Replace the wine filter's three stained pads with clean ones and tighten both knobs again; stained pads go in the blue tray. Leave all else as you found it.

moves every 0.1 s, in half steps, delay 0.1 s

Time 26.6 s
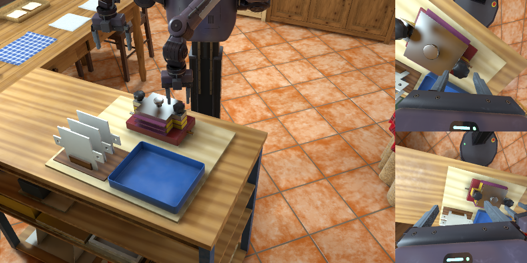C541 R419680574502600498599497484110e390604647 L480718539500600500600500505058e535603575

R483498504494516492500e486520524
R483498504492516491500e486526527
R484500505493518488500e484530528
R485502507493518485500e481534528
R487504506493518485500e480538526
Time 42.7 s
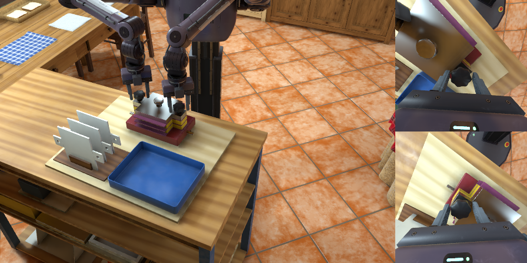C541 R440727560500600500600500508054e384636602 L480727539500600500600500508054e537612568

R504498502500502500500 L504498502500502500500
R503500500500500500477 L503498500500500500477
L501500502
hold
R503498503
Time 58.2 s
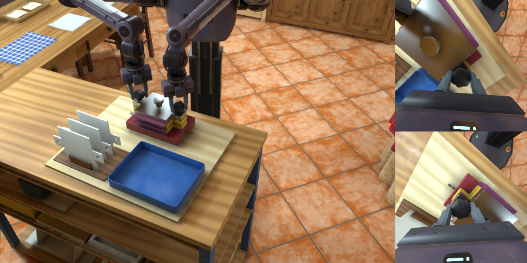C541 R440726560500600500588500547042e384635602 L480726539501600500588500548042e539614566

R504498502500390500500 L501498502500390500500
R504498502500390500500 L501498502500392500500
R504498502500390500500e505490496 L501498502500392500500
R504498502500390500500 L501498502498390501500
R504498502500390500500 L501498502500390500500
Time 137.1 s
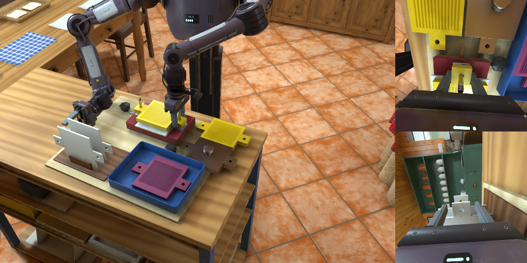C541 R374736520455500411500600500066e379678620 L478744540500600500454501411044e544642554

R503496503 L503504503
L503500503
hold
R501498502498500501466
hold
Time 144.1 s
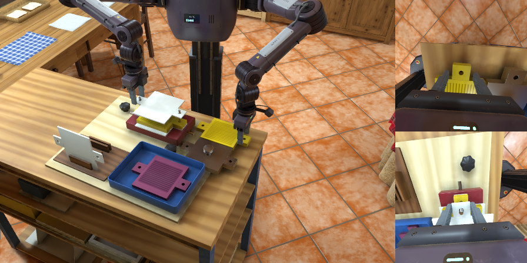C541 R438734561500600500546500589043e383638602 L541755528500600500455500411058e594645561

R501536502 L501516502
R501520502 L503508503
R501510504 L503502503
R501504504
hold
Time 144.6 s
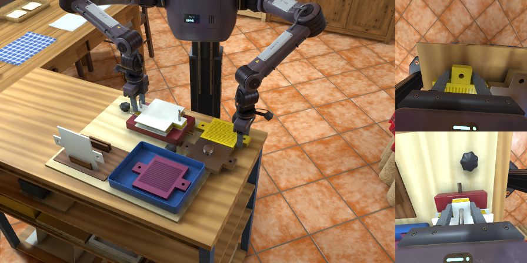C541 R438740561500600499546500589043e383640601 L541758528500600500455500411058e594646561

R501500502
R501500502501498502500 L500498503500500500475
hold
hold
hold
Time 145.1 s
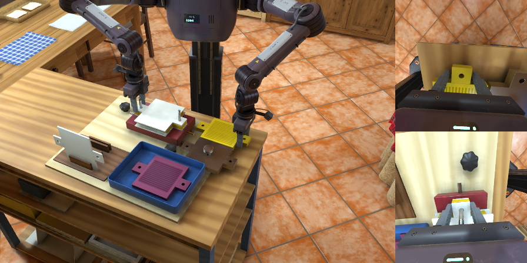C541 R438740561500600500546500589043e384640601 L541758528500600500455500411058e594646561

hold
hold
L501500502
hold
hold
hold
R501498502500500500515
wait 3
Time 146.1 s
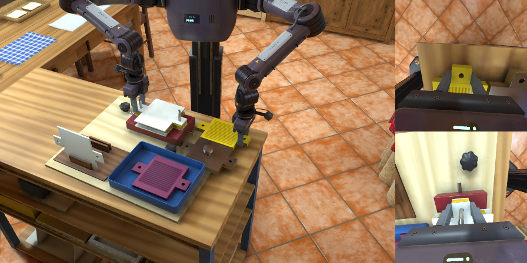C541 R438740561500600500546500589043e384640600 L541757528500600500455500411044e594646561

hold
hold
R498492501 L501494502
R495480504 L501486502
R484464505498500501500e492482519 L498466501
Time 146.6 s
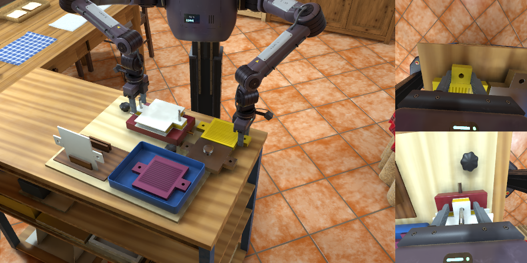C541 R437738561500600500546500589058e383640601 L541757528500600500455500411044e594646561

R465448505497500503500 L500440503
R450444502491500505500 L500416503
R443452497483498508500 L498402504
R442462488476498512500 L495398504e504452515
R444472481471500515500 L493400503e498450514
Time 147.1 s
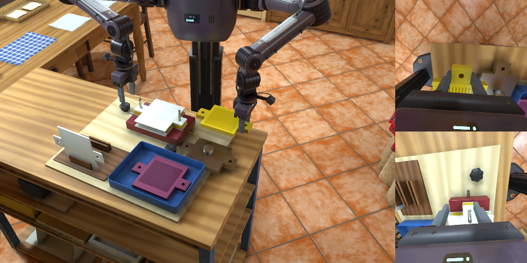C541 R426727560495599490545511589058e378638613 L541737528500600500455500411044e598638564

R447482478468500518508 L477416506
R450488476468500518500 L455438511
R454494475468500518500 L431462517
R456502474465500518500 L410482519e432486470
R459510474465500518500 L398494520e415476471
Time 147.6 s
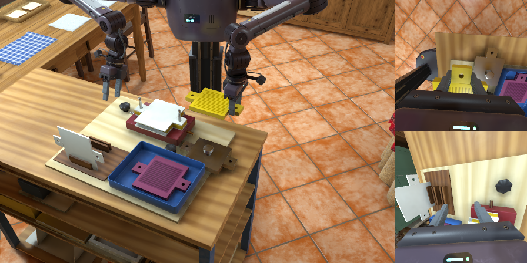C541 R412723553480590461540544580066e373644627 L529720530500600500455500411044e593629565

R460512476467500516500 L394496524e410482474
R461510477468500515500 L399498524e413496478
R465508479468500515500 L406498524
R468506479470500514500e504528566 L414498520
R472506481474500513500 L424498517
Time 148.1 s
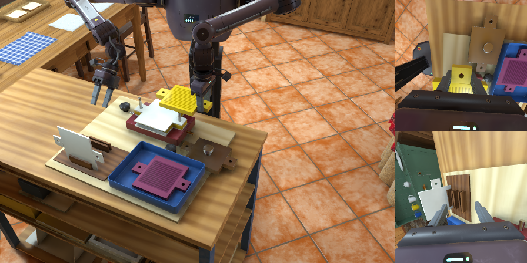C541 R400727545468569435532572561066e372656647 L498720536501600500455500411044e565626557

R472506484474500513500 L433498515
R473502483474500513500 L437500514
R473502483476498512500 L447504514
R473504483476498512500 L455506511
R471506480473500514500 L465508508
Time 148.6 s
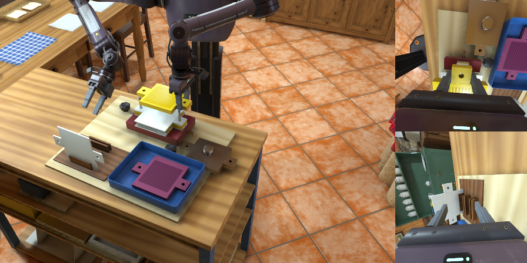C541 R392729541461549422522587544066e372656648 L482721539501600500455500411044e550628556

R465508469470500517500e497522423 L479508506e484506500
R457510455465500518500e503540418 L493506503e486502501
R451516439463500517500e511556409 L500502503
R452518431465500518500e520562413
R453516425467500516500
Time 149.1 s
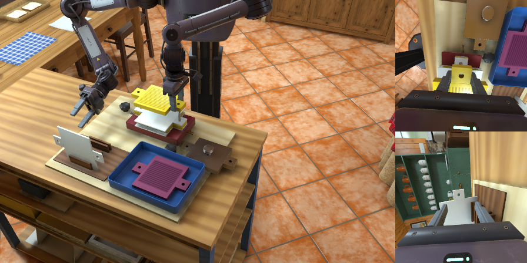C541 R379733527455518412508598516066e374667627 L478723540500600500455500411044e547629557

R460514434472500513500
R474508454479500509500
R486502476489500506500
R495498491
hold
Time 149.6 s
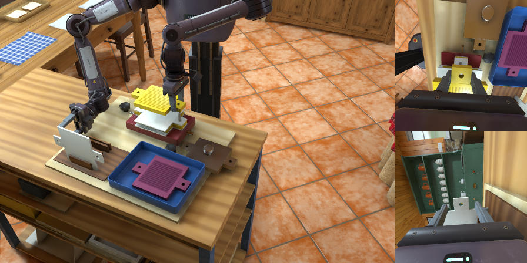C541 R372736515455500411500600500066e379676616 L478723540500600500455500411044e547629557

hold
hold
hold
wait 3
R500496500 L504500502
R498498494 L504508502
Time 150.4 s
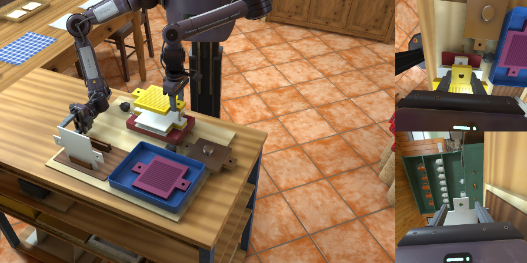C541 R372736515455501411500600501066e379676616 L478724540500600500455500411044e547629557

R494498487 L503532503
R492498481 L503552503
R491498479 L503556503
R491496482 L501546502
R496496488 L503530503
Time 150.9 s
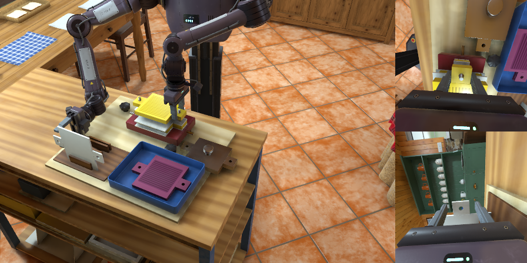C541 R369736510455500411500600500066e380677614 L478736540501600500455500411044e545637555

R501496494 L503514503
R502496499 L503506503
L503502503
hold
R503498503498500501466 L501498502501500502500
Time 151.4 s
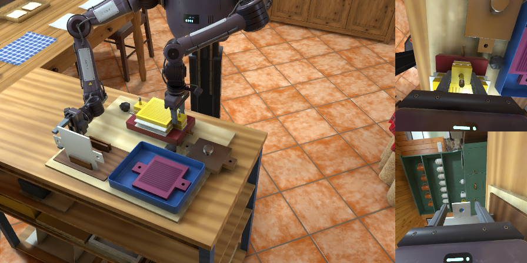C541 R368736509455500411500600500066e380677614 L479739540500600500455500411044e545638554

L503498503
hold
hold
hold
hold
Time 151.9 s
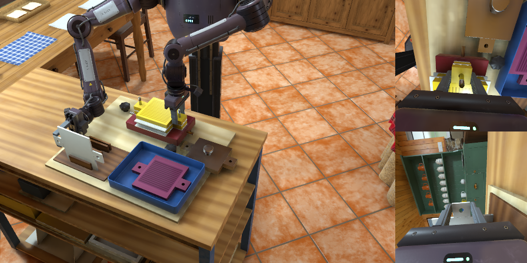C541 R368736509455500411500600500043e380677614 L479739540500600500455500411044e545638554

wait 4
R504496502
hold
hold
hold
R503496503 L501498502500500500514
hold
hold
hold
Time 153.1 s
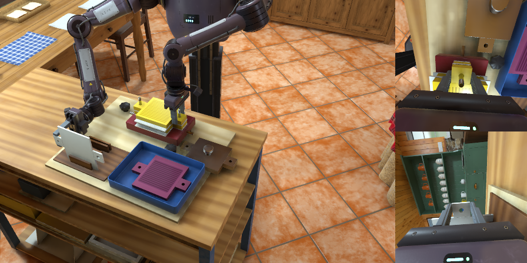C541 R368736509455500411499600500043e380677614 L478739540500600500454500411044e545638555

hold
hold
R504492502 L504494502
R504482502 L506484501
R503466503 L512474493
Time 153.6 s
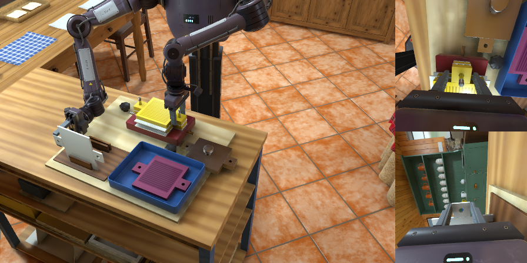C541 R369735509455500411499600500043e380676614 L479738540500600500455500411058e545638555

R503448503 L522466480
R509442505505500496500 L535470464e520478502
R520448512512500493500 L550480447
R533460522520500489500 L560490434
R543472532527500486500 L568496428
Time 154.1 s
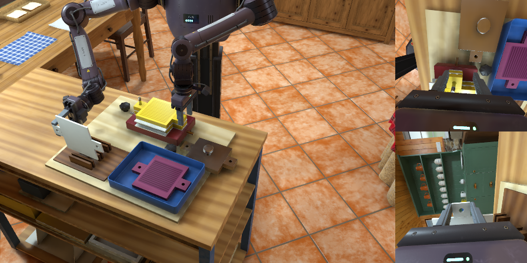C541 R372722511455510411504599509043e374666624 L489732528500600500455500411058e553633555

R550482540530500483500 L566502426
R553486550532500482500 L560512431
R552488556530498483500 L552524443
R550488560530498483500 L543536455
R550490560530500483500 L532538467
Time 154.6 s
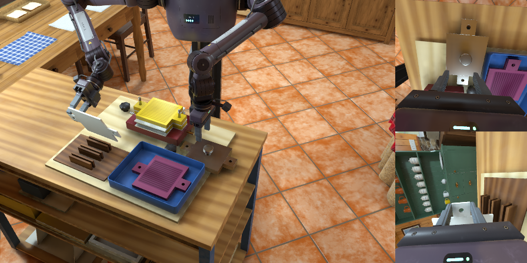C541 R386718525459542419519591537043e372656642 L504737510500600501454501411058e558637554

R549492558529500485500 L519532482
R547494555527500486500 L511522491
R545494553530500486500 L506512498
R547494552532502485500
R549496545532502485500
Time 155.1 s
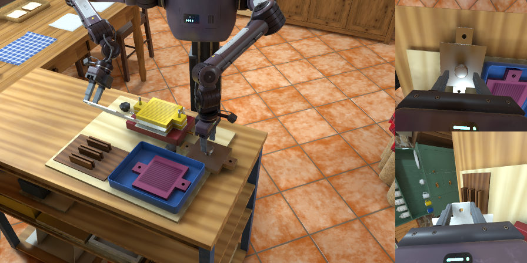C541 R398717538466565432529576558043e372654645 L507742507500600500455500411058e557640553

R553500537533502484500
R555502530535502482500e505490417
R556502525535502482500e509484418
R553502522530500483500e512474432
R549502520527500486500e513462446
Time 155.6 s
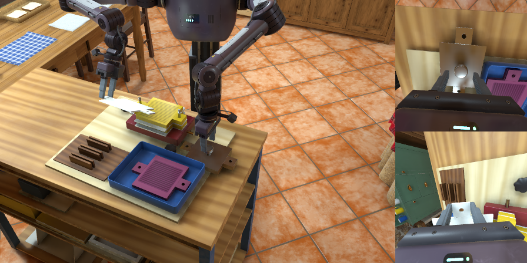C541 R413717548479588458540547579043e373650625 L507742507500600500455500411058e557640553

R545498521526500487500e515456452
R548500525529502485500e520458451
R557502529530500483500e522460451
R566506534530500483500e525458452
R568512537530500483500e530460451
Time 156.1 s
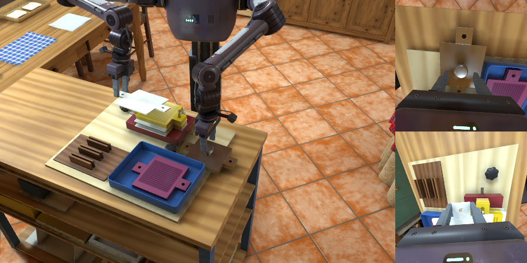C541 R427718555492598484545519588043e378639612 L507742507500600500455500411058e557640553

R562518535526500487500e527466457
R548522531520500489500e524478466 Le493498501
R529518520512500493500e515488477
R516512510505500496500e510490487
Re507498492 L503500503
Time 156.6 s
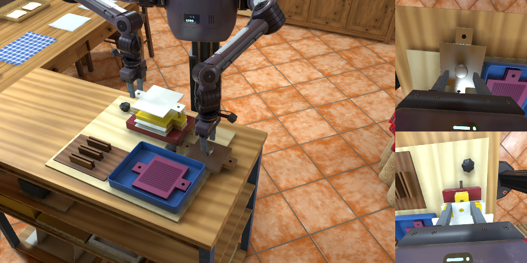C541 R438723561500600500546501589043e383632605 L507742507500600500454500411058e557640553

hold
hold
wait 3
R501500502
hold
hold
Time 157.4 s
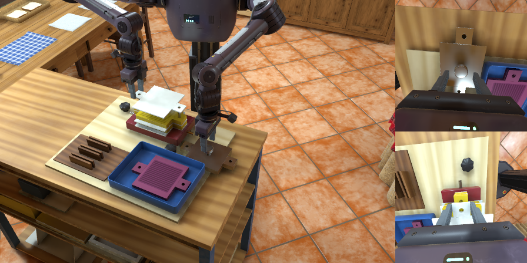C541 R438724561500600500545501589043e383633605 L507742507500600500455500411058e557640553

hold
R503502503 L503504503
R500508503 L503510503
R500530503 L501520502
R501550502 L503526500
R503544500 L504528502
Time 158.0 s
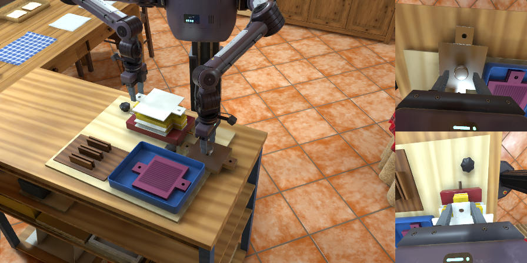C541 R438730561500600500545500589043e383636603 L507747507500600500455500411058e556642553

R501526502 L503526503
R503512503 L501520504
R504504505 L501512504
R503500503
hold
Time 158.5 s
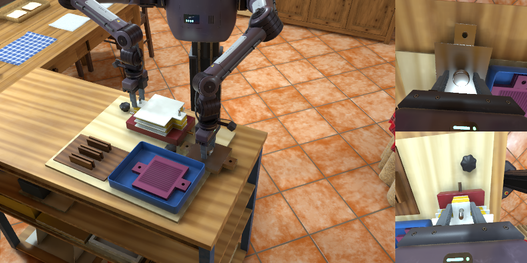C541 R438735561500600500546501589043e383637602 L507752507500600500455500411058e556645552

hold
L504498502500500500469
hold
hold
hold
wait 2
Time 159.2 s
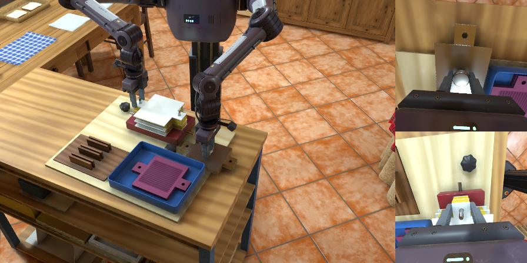C541 R437735561500600500545501589043e383637602 L507751507500600500455500411037e556645552

hold
hold
R501498502500500500515
hold
hold
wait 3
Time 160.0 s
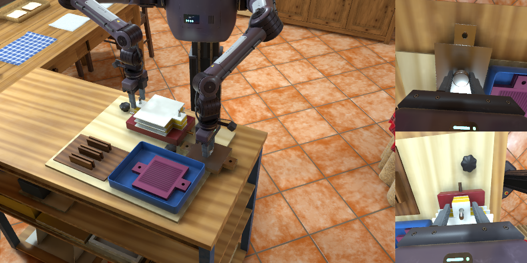C541 R437735561500600500545500589058e383637602 L507751507500600500455500411037e556645552

R503494503 L503494503
R499484506 L503486503
R487476518 L503464503
R466470540e476498550 L501434502
R453472553500490500500e468504569 L498408501
